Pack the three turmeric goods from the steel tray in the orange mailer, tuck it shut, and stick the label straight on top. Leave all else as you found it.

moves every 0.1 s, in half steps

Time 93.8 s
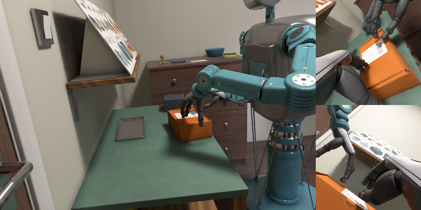C517 R537581516422553467449415486012t515533624i521560625m504561625e623595599 L526585484491600503543507410096t515512623i522395624m504398626e594548419

R490490495519512483500 L514510469m500496499
R486492495513508487500 L509516481
R482496493508504492500e473498484 L504520492m500499500
R478502495e466498496 L500516498
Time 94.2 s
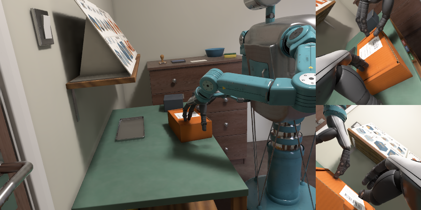C517 R534580515425561476441421482012t515533624i521560625m504561625e620594592 L527588481490599504543508410096t515512623i522395624m504396625e598547417

R478510495e468498502
R482516497e478500505
R490522499e492500504
R496522500e500500504 Lm500499501
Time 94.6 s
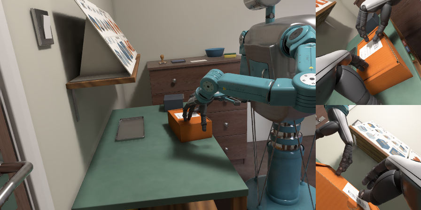C517 R531584515425562476441421482012t515533624i521560625m504561625e615594593 L527588481490599504543508410096t515512623i522395624m504395625e599547417

R496522498
R488516497 Lm499498501
R474510496
R461506492
